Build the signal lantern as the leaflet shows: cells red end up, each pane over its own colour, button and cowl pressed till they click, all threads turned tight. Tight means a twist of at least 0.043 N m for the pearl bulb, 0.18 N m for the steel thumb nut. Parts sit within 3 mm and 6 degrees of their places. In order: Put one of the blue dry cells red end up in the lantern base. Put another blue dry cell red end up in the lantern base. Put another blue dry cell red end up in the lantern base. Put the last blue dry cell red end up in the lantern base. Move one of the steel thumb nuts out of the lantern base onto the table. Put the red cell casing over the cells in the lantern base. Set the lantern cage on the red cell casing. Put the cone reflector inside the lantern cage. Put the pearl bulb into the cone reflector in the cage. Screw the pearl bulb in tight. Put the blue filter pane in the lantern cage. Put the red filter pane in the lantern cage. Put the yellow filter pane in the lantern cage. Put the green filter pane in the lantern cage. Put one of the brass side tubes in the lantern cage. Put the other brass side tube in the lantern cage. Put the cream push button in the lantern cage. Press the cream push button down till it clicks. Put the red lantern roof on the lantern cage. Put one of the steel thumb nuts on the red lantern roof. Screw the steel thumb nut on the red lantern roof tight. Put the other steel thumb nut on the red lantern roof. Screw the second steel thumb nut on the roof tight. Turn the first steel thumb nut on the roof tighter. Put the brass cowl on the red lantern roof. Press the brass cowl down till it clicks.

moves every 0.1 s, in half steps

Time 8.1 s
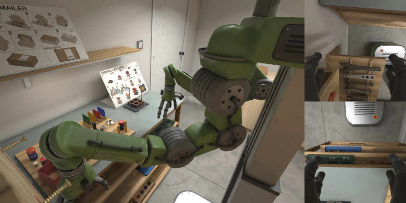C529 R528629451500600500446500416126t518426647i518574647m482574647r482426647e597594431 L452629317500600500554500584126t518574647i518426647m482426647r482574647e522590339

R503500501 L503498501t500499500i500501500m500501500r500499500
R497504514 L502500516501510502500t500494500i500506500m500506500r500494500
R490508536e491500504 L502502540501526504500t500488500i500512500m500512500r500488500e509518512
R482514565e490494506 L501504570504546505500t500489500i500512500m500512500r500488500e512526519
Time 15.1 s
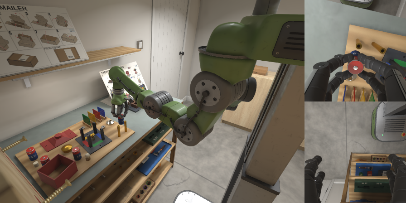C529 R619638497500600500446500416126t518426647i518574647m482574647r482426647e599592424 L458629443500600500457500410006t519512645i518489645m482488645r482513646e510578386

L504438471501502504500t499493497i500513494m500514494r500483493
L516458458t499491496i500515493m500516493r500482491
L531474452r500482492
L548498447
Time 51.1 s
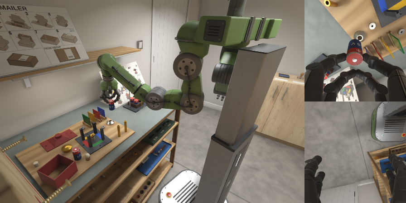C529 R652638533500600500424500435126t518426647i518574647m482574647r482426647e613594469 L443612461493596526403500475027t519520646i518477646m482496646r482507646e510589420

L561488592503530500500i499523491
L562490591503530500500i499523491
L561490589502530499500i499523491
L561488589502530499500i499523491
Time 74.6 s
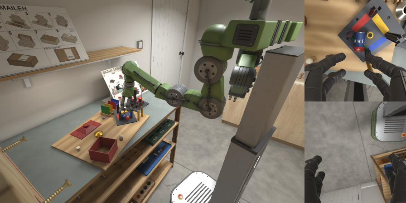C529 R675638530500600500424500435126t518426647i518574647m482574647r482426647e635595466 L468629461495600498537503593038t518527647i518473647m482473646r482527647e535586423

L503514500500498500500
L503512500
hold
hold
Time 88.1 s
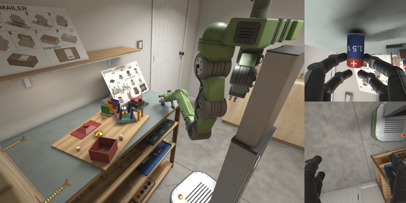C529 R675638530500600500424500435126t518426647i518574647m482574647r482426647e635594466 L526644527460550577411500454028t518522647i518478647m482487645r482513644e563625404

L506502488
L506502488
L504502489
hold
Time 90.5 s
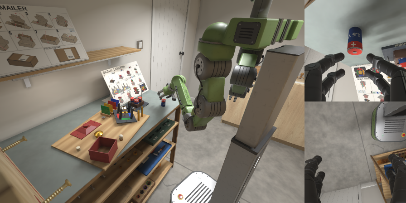C529 R675638530500600500424500435126t518426647i518574647m482574647r482426647e635594466 L527638525472577557410500456043t518529647i518471647m482471647r482529647e561621417

L498492501436502469500
L500492500434502467500
L500492500438502469500
L500490500444502473500
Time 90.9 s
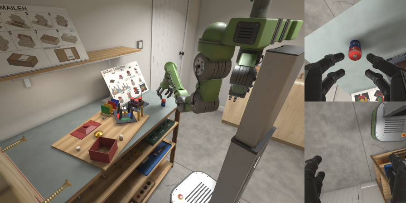C529 R675638530500600500424500435126t518426647i518574647m482574647r482426647e635594466 L528637524491598519410500457043t518529647i518471647m482471647r482529647e553608441

L499498498456502479500
L500506497472502486500
L499512496484500492500
hold
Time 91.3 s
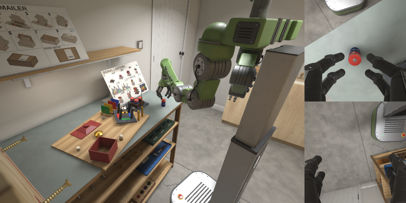C529 R675638530500600500424500435126t518426647i518574647m482574647r482426647e635594466 L528638524500600499409500458043t518529647i518471647m482471647r482529647e549598453

hold
hold
L500508497t500496499i500504499m500503500r500497500
L503516498503502500500t500494499i500506499m500505500r500495500
L503518498t500494500
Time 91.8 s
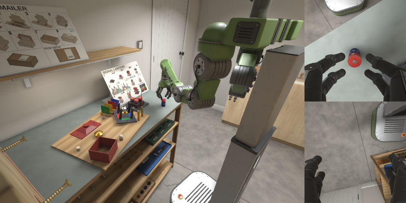C529 R675638530500600500424500435126t518426647i518574647m482574647r482426647e635594466 L528640524500600500409500458037t518526646i518473646m482473647r482527647e549599452

L502518499t500499500i500501500m500501500r500499500
L500522497t500496499i500507498m500507498r500493498
L500524497t500499500i500501500m500502500r500498500
L500518497t500497499i500503499m500503499r500497499
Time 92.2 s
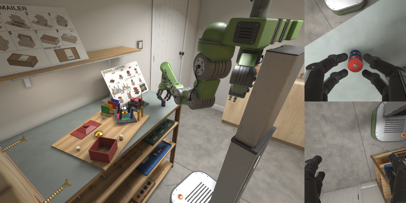C529 R675638530500600500424500435126t518426647i518574647m482574647r482426647e635594466 L528645524500600500409500459028t518522646i518479645m482479646r482521646e549601452

Lt500495499i500506499m500506499r500494499
Lt500501501i500499501m500499501r500501501
Lt500502501
Lt500500501i500499501m500500501r500500501
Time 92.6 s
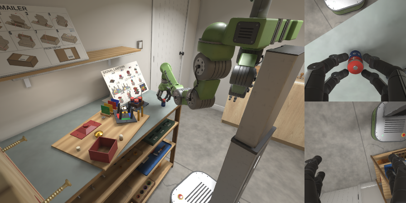C529 R675638530500600500424500435126t518426647i518574647m482574647r482426647e635594466 L528646524500600501409500459027t518522647i518479646m482479647r482521647e549602451

Lt500492500i500507500m500504500r500496500
Lt500490500i500510500m500505500r500495500
Lt500495500i500504500m500505500r500495500
Lt500496500i500504500m500505500r500495500
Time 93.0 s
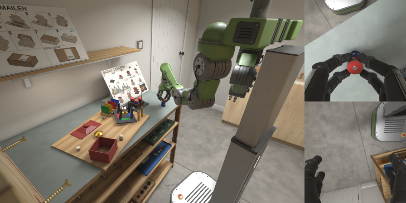C529 R675638530500600500424500435126t518426647i518574647m482574647r482426647e635594466 L528646524500600501409500459013t518514647i518485646m482484647r482516647e549602451

L500498497t500501500i500503500m500505500r500495500
Lt500497499i500504499m500504499r500497499
Lt500492497i500511496m500510496r500490496
Lt500488495i500516493m500516493r500484493
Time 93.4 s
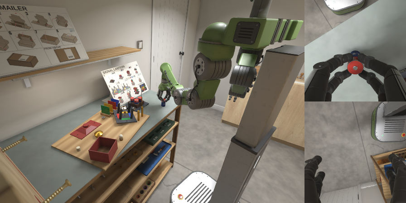C529 R675638530500600500424500435126t518426647i518574647m482574647r482426647e635594466 L528646524500600501409500459006t519511646i518489646m482486646r482514646e549602451

Lm500515493r500485493
Li500512494m500514494r500486494
Lt500493497i500511495m500513495
Lr500487495
Lm500513494r500487494
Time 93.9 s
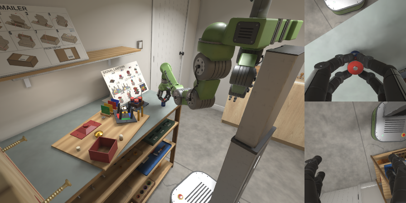C529 R675638530500600500424500435126t518426647i518574647m482574647r482426647e635594466 L528646524500600501409500459003t519509645i518491645m482487646r482513646e549602451

hold
hold
L500490497
L498482497500502500500
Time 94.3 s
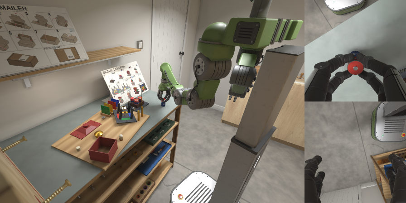C529 R675638530500600500424500435126t518426647i518574647m482574647r482426647e635594466 L528645524500600501409500459003t519509645i518491645m482488645r482513646e549602451

L488474497500506500500t499492496i500512494m500513494r500486494
L472470496500512500500
L445462497500524500500
L422458497500536500500t499492496i500513494m500514493r500485493
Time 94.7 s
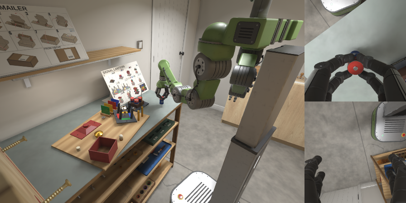C529 R675638530500600500424500435126t518426647i518574647m482574647r482426647e635594466 L523639524500600501405500467002t519509645i518491645m482488645r482513646e547598453

L406454499500542500500t499491496m500515493r500484493
L400452499500546500500
L399452500501546502500i500514493m500516493r500483493
L400456501501546502500
